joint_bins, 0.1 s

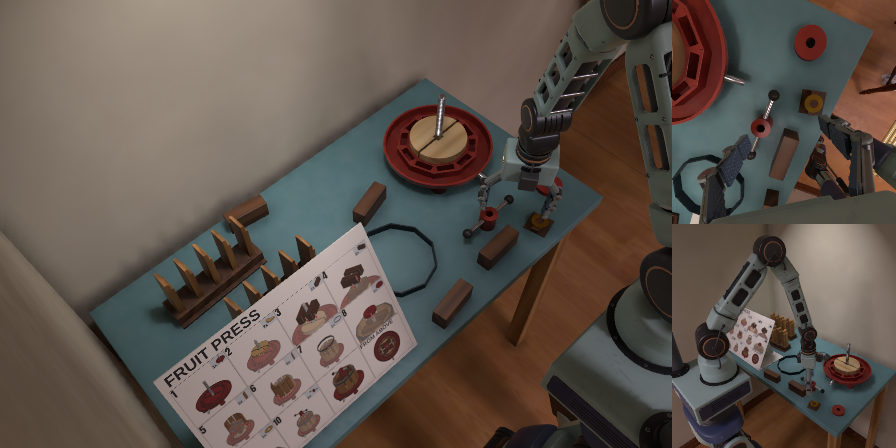R joints 19 36 -4 128 10 14 21, 385 -147 862, 4 -2 -100, -79 -61 -2, 112. Torso joints 423. Base. Camera 6 577 1919, 47 -33 -82, -65 -75 -7

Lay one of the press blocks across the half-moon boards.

130 127 135 132 116 127 111 207 128 128 128 128
